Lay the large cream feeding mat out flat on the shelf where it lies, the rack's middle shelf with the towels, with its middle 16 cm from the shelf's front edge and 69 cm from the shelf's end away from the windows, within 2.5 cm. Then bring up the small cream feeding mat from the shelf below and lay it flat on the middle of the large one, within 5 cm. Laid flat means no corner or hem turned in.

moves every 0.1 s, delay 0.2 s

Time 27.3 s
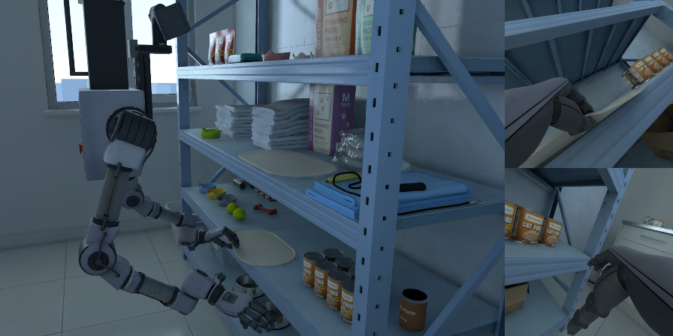C513 R505685525556582497568451446096t515488623i526605624m505606625r484606622l460602603e395622509 L481682667582556488445583508000t514460625i521447626m505445627r489452621l472452609e374623651

L483466456r500502499
L484470453
L484471452
L483473454
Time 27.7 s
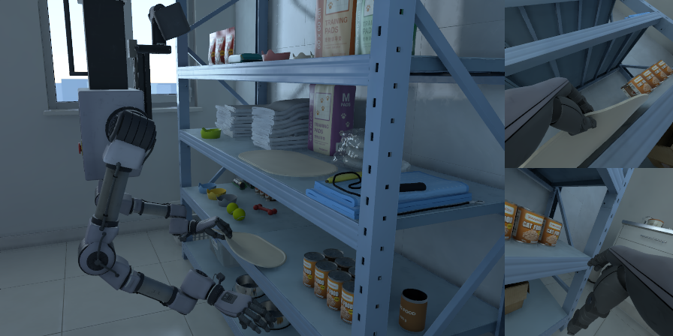C513 R505685525556583497569451446096t515488623i526605624m505606625r484606622l460602603e395622509 L474667653582557489444582508000t514460625i521447626m505445627r489454620l472452609e354622642

L483475457
L482476460
L482477461
L482480463
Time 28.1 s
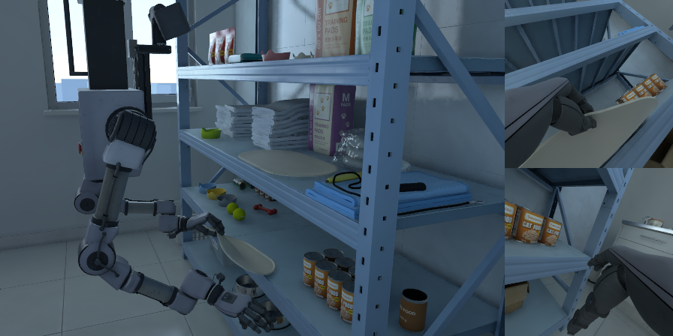C513 R505685525556583497569451446096t515488623i526605624m505606625r484606622l460602603e395622509 L467657634582556489444583508000t514460625i521447626m505445627r489454620l472452609e342619625

L483482465
L484484470
L487487476
L492492486
